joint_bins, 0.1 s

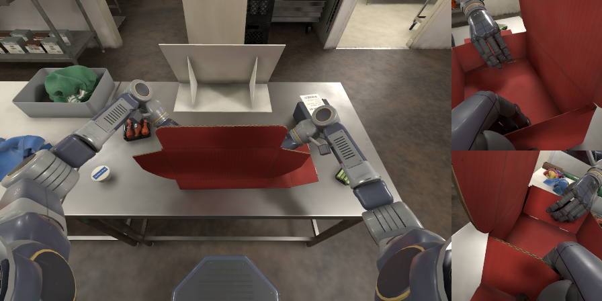R joints 44 44 -63 70 90 -94 -67, 433 -133 21, -30 21 -93, 5 98 21, 0, tips 16 44 122, 21 57 127, 4 55 126, -12 87 122, -28 94 107. L joints 34 63 -76 56 105 -97 -59, 451 146 49, -50 1 -87, 0 100 1, 12, tips 16 -38 122, 21 -63 124, 4 -66 124, -12 -67 121, -27 -66 109. Torso joints 514. Base. Head 0 55. Camera 103 1 605, 57 0 -82, 0 -100 0

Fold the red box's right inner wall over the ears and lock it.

128 128 128 128 128 128 128 0 128 128 128 128 128 128 128 128 128 128 128 128 128 128 128 130 126 130 128 129 128 127 0 128 127 128 128 129 128 128 129 128 128 129 128 128 128 128 128 128 128 128 128 128
